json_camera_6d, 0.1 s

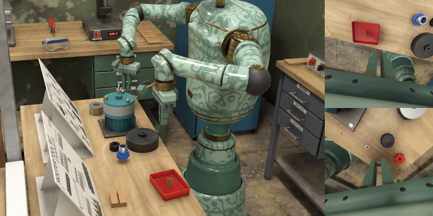R -163 -98 2132, -4 90 44, -93 -19 31, 12. L 2 42 1572, -3 89 45, -32 -43 84, 10. Base. Camera 979, 4 -89 -45
{"right": {"position": [-0.163, -0.098, 2.132], "rotation": [-0.360, 0.401, -0.842, -0.932, -0.193, 0.306], "gripper": 0.012}, "left": {"position": [0.002, 0.042, 1.572], "rotation": [-0.948, 0.115, -0.298, -0.318, -0.431, 0.844], "gripper": 0.010}, "base": [0.000, 0.000, 0.000]}

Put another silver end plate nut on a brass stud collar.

{"right": {"position": [-0.161, -0.115, 2.096], "rotation": [0.085, 0.452, -0.888, -0.996, 0.005, -0.092], "gripper": 0.000}, "left": {"position": [0.002, 0.042, 1.572], "rotation": [-0.948, 0.115, -0.298, -0.318, -0.432, 0.844], "gripper": 0.010}, "base": [0.000, 0.000, 0.000]}
